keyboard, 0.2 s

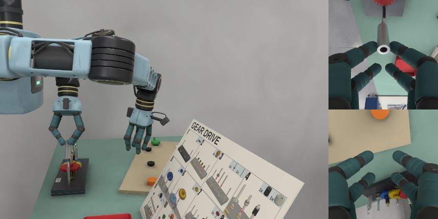R -83 286 888, -17 98 6, -33 0 -94, 26, tips 19 -21 132, 19 21 131, -19 20 131, -19 -21 131. L -286 249 807, 5 95 -30, 98 1 21, 14, tips 19 15 132, 19 -15 131, -19 -10 130, -19 11 130. Base. Camera 424, 1 17 98, 100 -3 0

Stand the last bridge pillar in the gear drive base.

L> f5 s1 i1 x14 ring 0 1 0
